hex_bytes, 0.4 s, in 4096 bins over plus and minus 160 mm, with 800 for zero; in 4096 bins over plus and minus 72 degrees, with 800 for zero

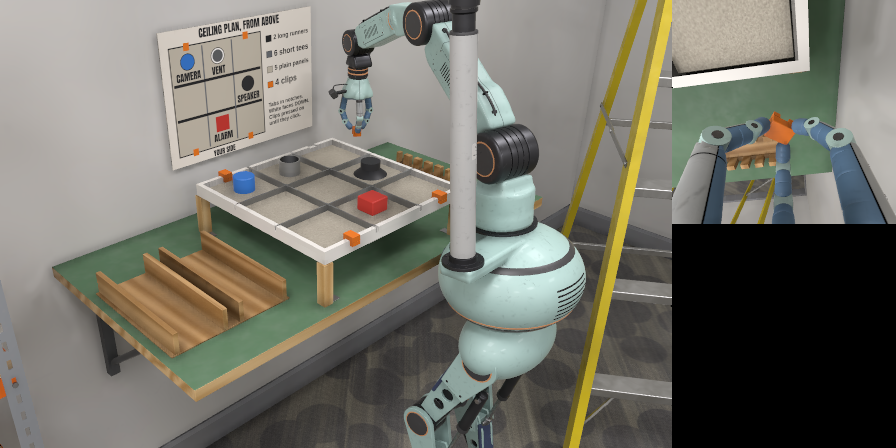R 63 722 2003, -1 100 2, -12 -2 99, 27, tips 0 -26 147, 18 9 148, -17 8 148. Base. Camera 891, 0 47 88, 100 0 0

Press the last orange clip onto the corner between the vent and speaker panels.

C766376DF7FB7FE589E93800800800800800800800800800800800800
